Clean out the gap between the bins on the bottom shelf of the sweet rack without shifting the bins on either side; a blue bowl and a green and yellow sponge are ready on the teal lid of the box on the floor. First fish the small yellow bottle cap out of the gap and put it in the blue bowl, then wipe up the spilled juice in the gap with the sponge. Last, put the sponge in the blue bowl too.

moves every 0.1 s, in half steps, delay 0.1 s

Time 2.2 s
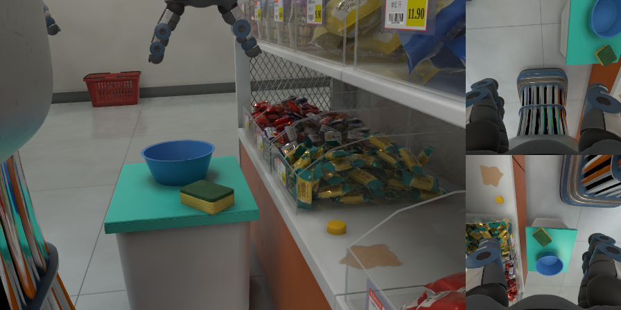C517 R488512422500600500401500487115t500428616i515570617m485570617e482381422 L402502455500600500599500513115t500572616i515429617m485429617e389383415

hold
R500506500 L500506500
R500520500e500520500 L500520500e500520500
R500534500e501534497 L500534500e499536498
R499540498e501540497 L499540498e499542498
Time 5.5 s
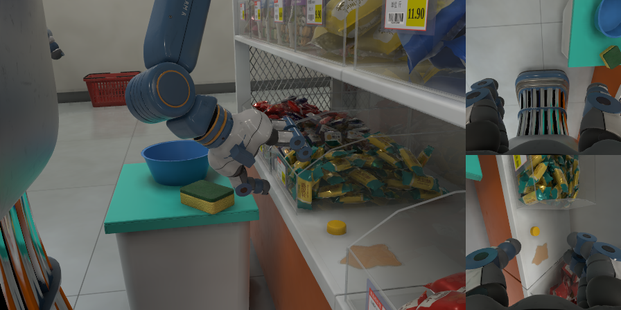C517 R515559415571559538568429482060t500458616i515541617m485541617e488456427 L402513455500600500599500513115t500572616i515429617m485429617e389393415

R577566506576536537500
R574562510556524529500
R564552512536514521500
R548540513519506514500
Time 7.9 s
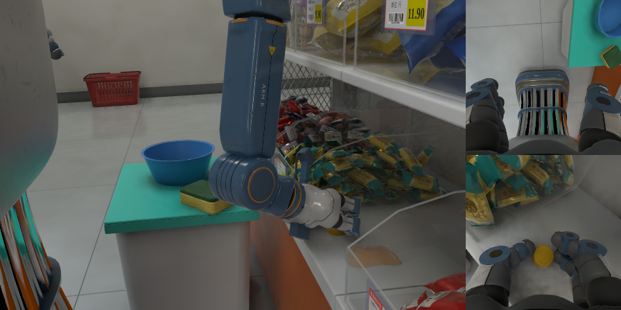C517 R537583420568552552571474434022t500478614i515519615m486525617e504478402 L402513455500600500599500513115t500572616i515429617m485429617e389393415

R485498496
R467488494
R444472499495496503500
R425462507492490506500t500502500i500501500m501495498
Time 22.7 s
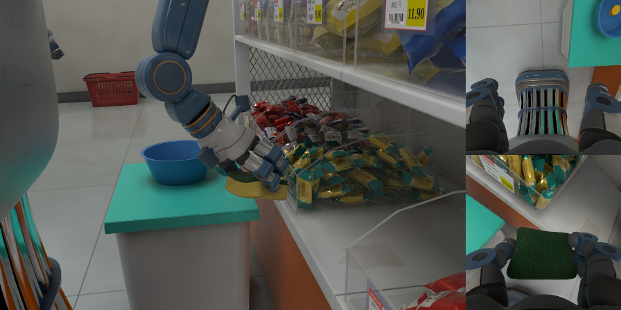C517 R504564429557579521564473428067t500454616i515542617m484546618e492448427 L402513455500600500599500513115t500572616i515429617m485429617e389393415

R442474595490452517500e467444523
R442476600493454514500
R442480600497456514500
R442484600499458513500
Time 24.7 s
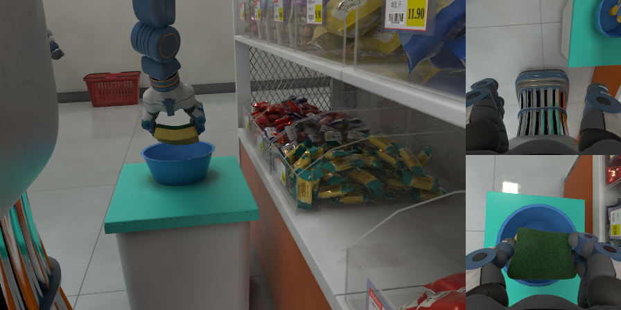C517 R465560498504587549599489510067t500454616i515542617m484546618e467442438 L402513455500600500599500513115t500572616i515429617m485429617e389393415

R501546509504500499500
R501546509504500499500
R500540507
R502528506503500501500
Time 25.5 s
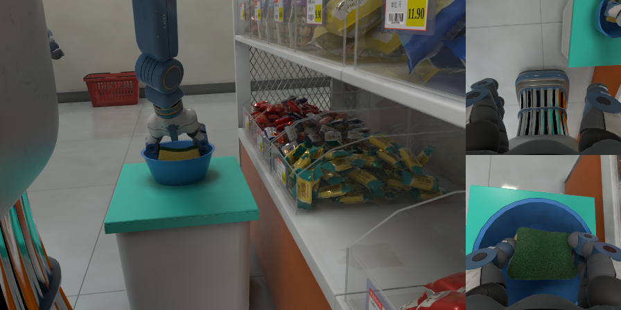C517 R465573500505585552599488510067t500454616i515542617m484546618e466459434 L402513455500600500599500513115t500572616i515429617m485429617e389393415

Rt500502500i500501501m501496500
Rt500495500i500507501m501503500
R500496500t500488500i500514500m501510500
Rt500487500i500515500m500512500
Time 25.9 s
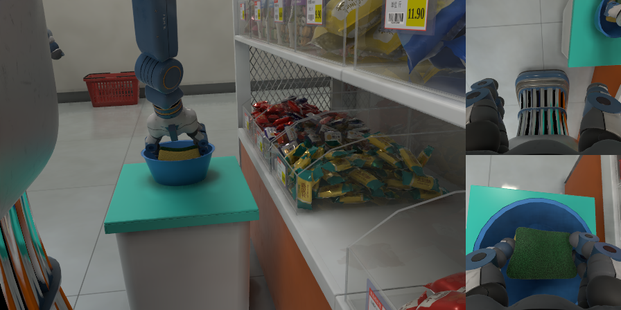C517 R465572500505585552599489510074t500451616i515545618m484549618e466459434 L402513455500600500599500513115t500572616i515429617m485429617e389393415

R500496500t500489499m500510499
Rt500491499m500508499
Rt500497499i500503499m500503499
R499496498m500500499
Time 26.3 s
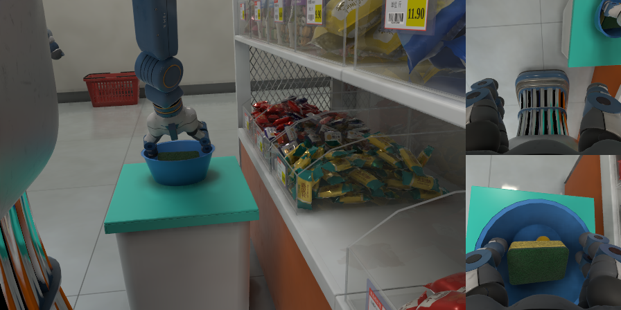C517 R465572500505585552599489510099t500438616i515558618m485560617e466458434 L402513455500600500599500513115t500572616i515429617m485429617e389393415

R500482493t500501500m500499500
R499464484t500501500
R498444472
R496430462
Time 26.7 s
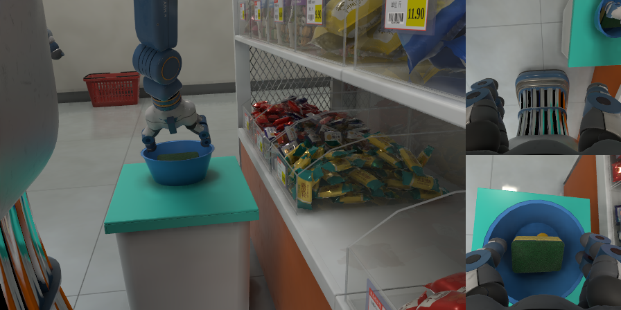C517 R465566498505585553599488510098t500439616i515559617m485560617e469453435 L402513455500600500599500513115t500572616i515429617m485429617e389393415

R497424456
R497426456
R496436459
R495446465
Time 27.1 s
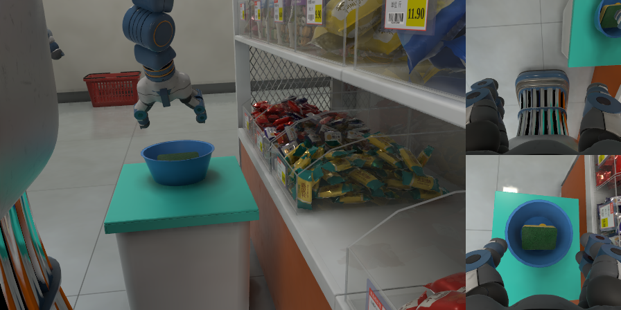C517 R464550488505585553599488510098t500439616i515559617m485560617e475434436 L402513455500600500599500513115t500572616i515429617m485429617e389393415

R498458472
R499470481
R500484490
hold
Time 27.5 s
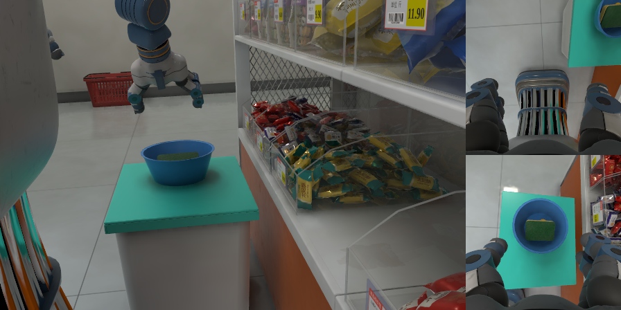C517 R464542483505585553599488510098t500439616i515559617m485560617e478423435 L402513455500600500599500513115t500572616i515429617m485429617e389393415

R499500498
hold
hold
hold
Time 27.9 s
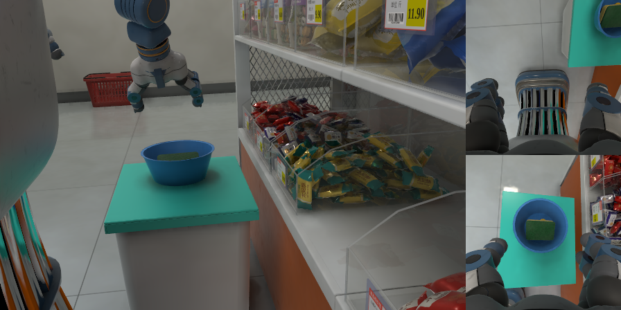C517 R463542483505585552599488510098t500439616i515559617m485560617e478422435 L402513455500600500599500513115t500572616i515429617m485429617e389393415

R500500500
hold
hold
hold
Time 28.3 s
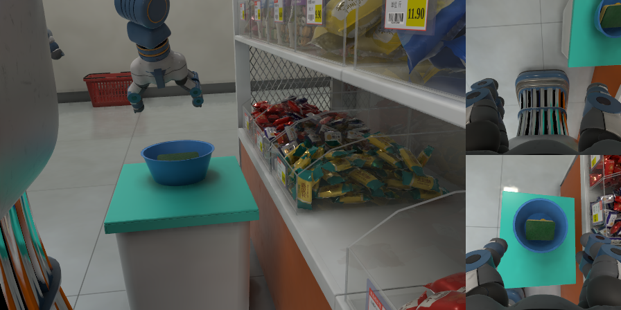C517 R463542483505585552599488510098t500439616i515559617m485560617e478423435 L402513455500600500599500513115t500572616i515429617m485429617e389393415

hold
hold
hold
hold
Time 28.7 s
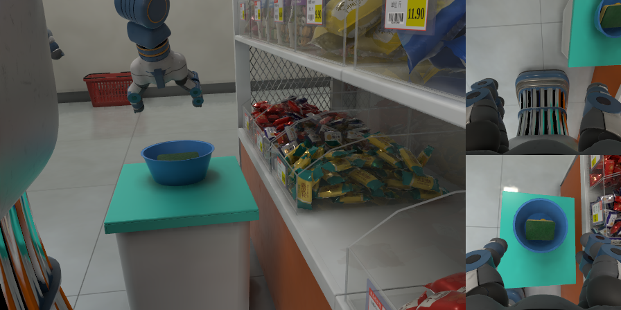C517 R463542483505585552599488510098t500439616i515559617m485560617e478423435 L402513455500600500599500513115t500572616i515429617m485429617e389393415

hold
hold
hold
hold
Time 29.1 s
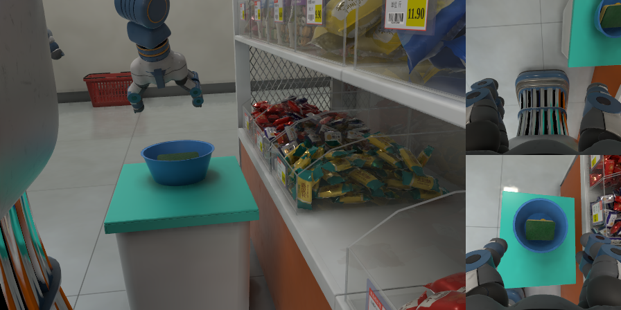C517 R463542483505585552599488510098t500439616i515559617m485560617e478423435 L402513455500600500599500513115t500572616i515429617m485429617e389393415

done
